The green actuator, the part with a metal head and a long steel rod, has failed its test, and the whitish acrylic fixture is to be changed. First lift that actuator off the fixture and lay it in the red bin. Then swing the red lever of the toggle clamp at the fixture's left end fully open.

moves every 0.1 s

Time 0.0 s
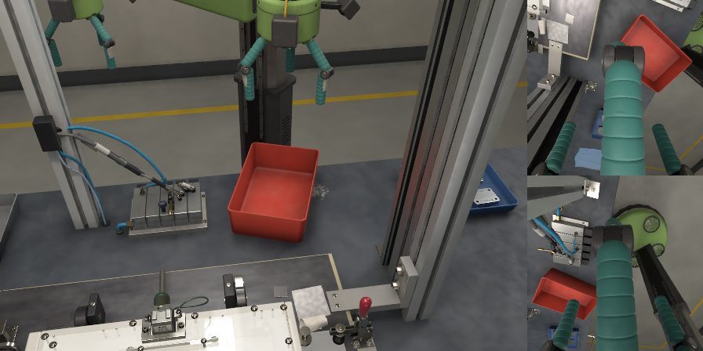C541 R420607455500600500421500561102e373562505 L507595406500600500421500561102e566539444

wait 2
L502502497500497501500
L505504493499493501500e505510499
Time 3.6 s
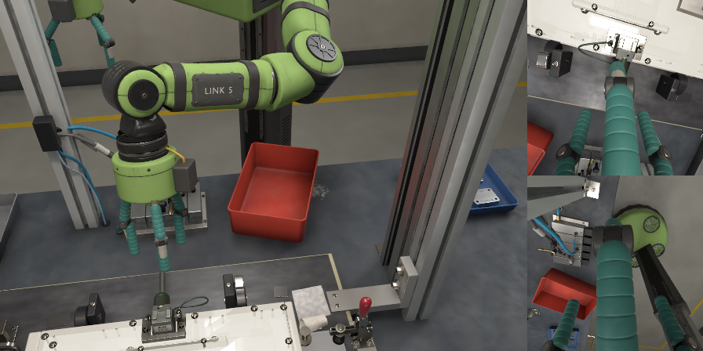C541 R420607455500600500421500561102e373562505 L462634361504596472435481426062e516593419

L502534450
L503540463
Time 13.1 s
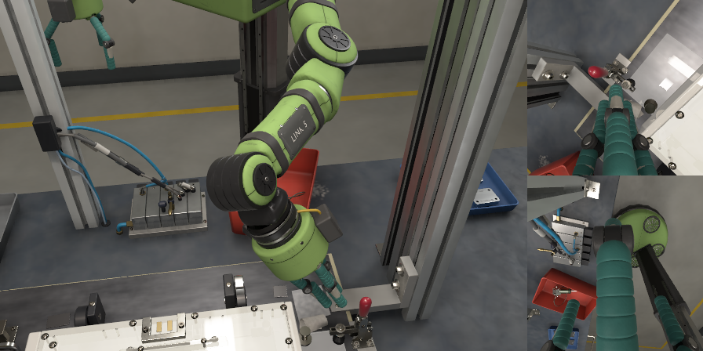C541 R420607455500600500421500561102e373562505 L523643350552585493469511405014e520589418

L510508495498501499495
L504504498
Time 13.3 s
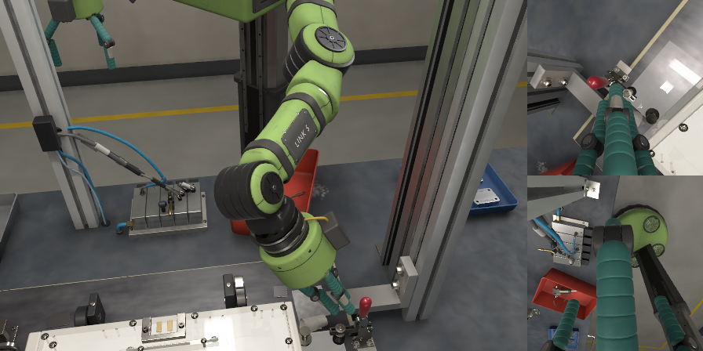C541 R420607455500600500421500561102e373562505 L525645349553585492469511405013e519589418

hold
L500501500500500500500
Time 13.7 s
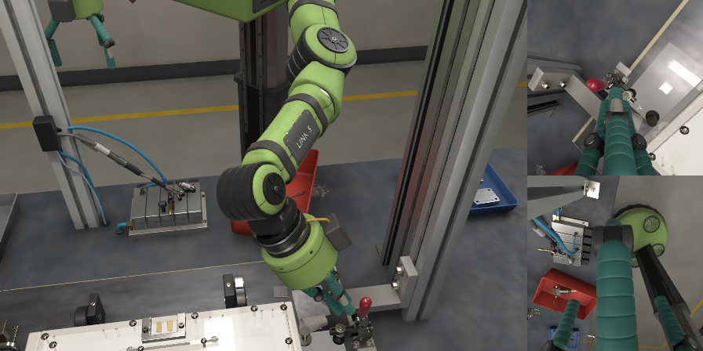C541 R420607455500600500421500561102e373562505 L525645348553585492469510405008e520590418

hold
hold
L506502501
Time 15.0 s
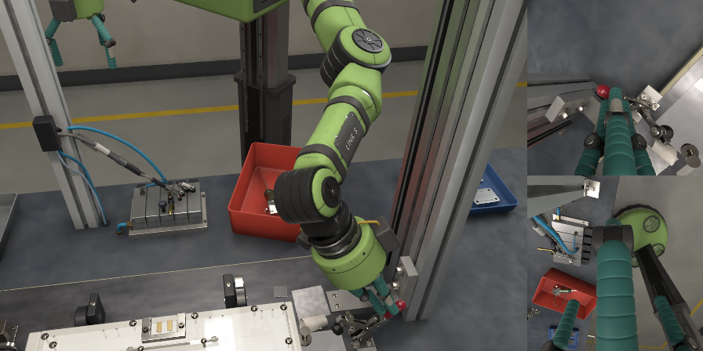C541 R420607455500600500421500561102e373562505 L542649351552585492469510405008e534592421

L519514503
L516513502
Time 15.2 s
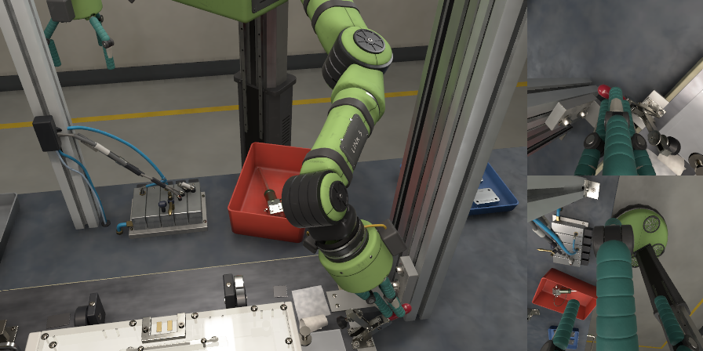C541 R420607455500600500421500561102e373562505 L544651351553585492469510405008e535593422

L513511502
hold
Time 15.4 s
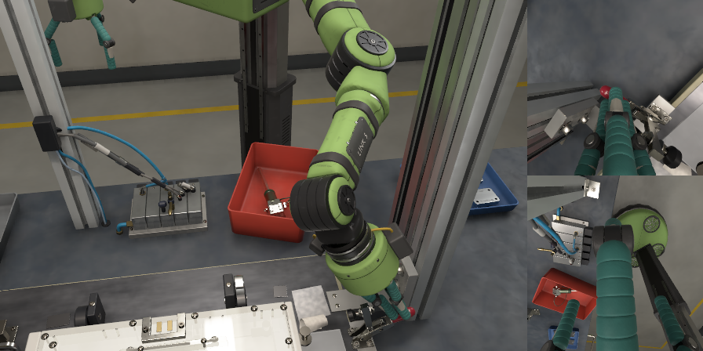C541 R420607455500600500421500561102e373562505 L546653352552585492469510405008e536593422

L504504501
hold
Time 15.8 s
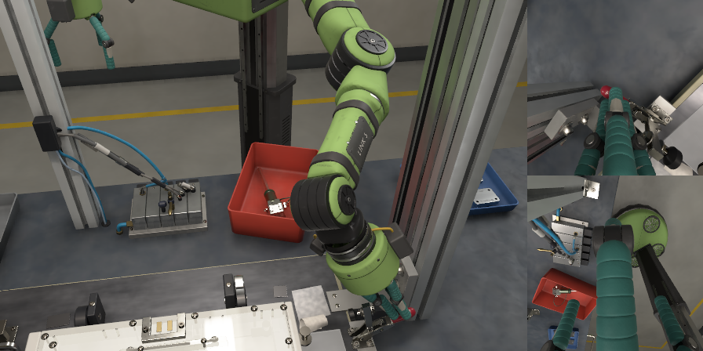C541 R420607455500600500421500561102e373562505 L546653352553585491469510406008e537593423

L500497501
L497489502e505492499
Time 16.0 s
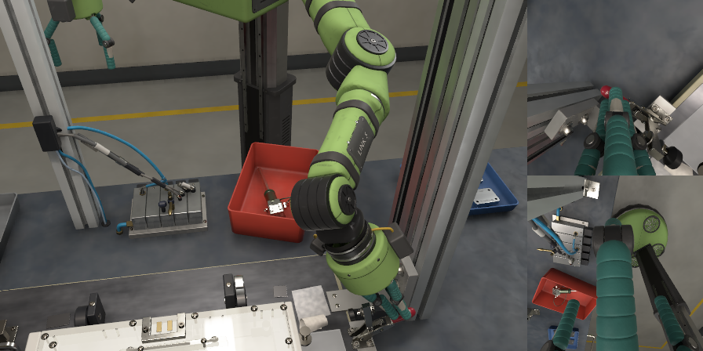C541 R420607455500600500421500561102e373562505 L546653352553585491469510406008e537593423

L492474504
L484459505
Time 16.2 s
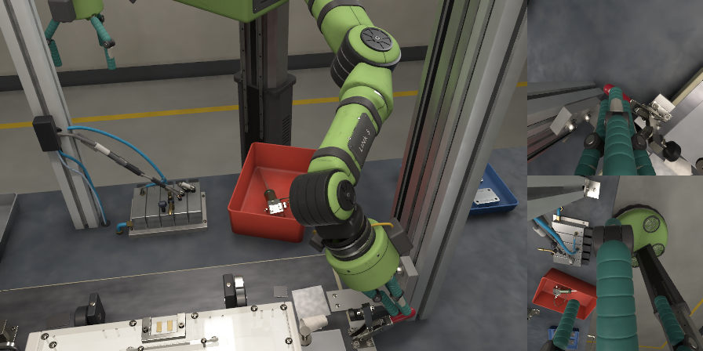C541 R420607455500600500421500561102e373562505 L546650352553585492469510405008e538592423

L477447507
L472441507500500500537
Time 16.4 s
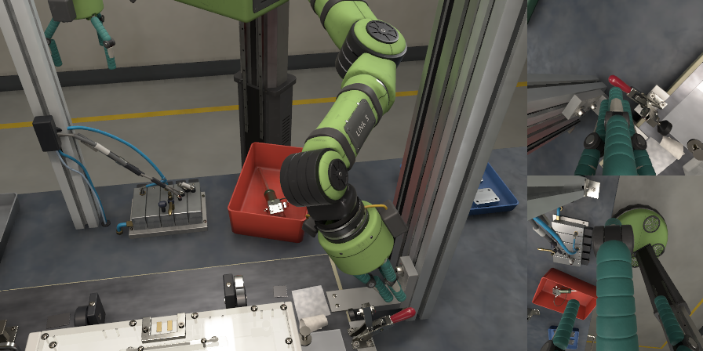C541 R420607455500600500421500561102e373562505 L542642353553585491469510406008e540589422

L469443506
L468449505500500500540
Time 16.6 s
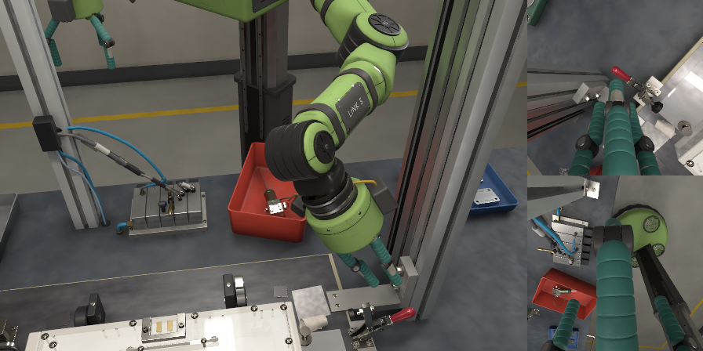C541 R420607455500600500421500561102e373562505 L539635354553585491469510406024e540587422

L472461503500500500540
L477471502501500500533
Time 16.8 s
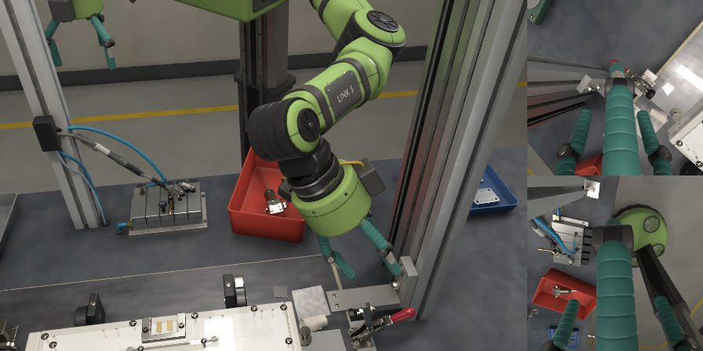C541 R420607455500600500421500561102e373562505 L533627355552585491469509406069e538585421

L485483501
hold
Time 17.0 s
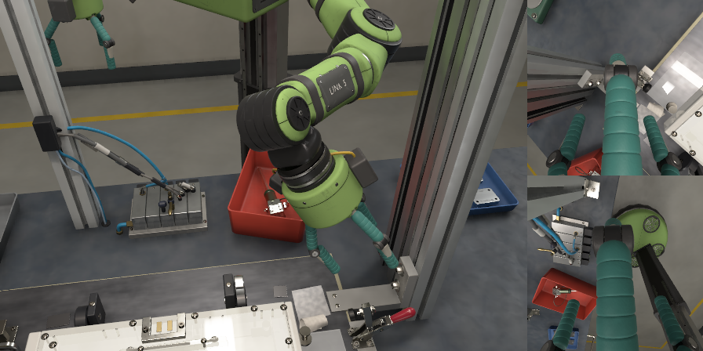C541 R420607455500600500421500561102e373562505 L531624355552585492469510406080e536584420

hold
hold
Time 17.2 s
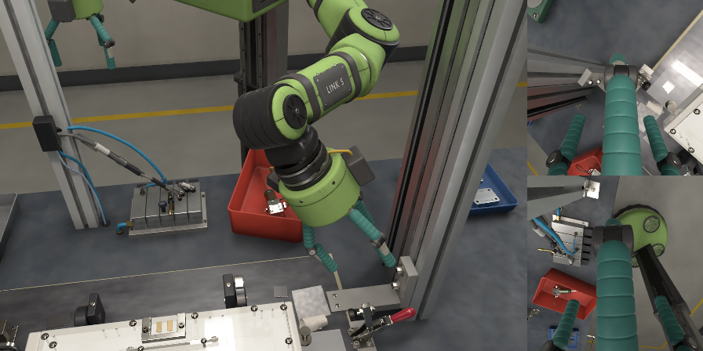C541 R420607455500600500421500561102e373562505 L530624355553585492469510406080e536584420

hold
hold
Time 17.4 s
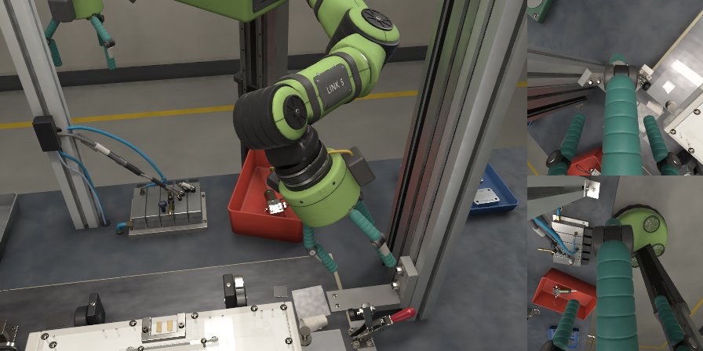C541 R420607455500600500421500561102e373562505 L530624355553585492469510406080e535584420

hold
hold
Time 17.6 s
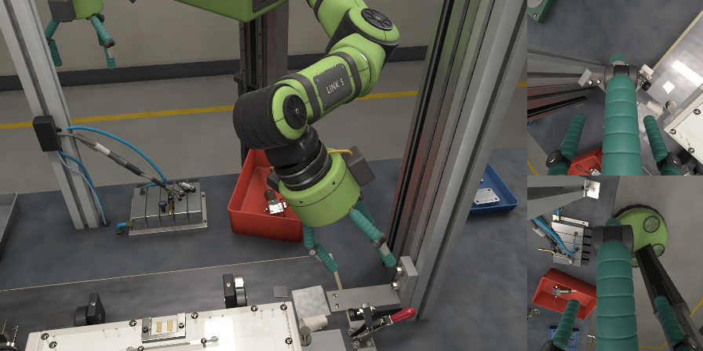C541 R420607455500600500421500561102e373562505 L530624355553585492469510406080e535584420

hold
L500500500
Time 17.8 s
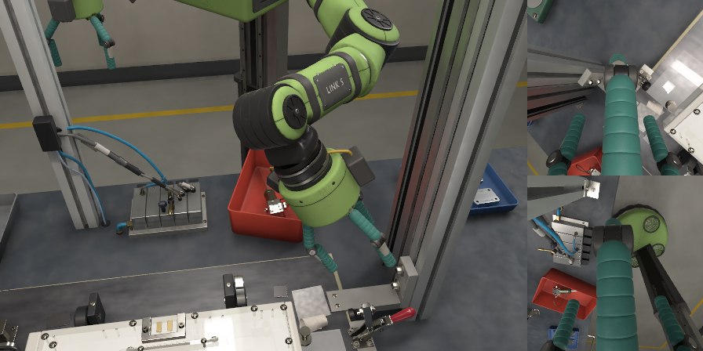C541 R420607455500600500421500561102e373562505 L530624355553585492469510406080e535584420

done
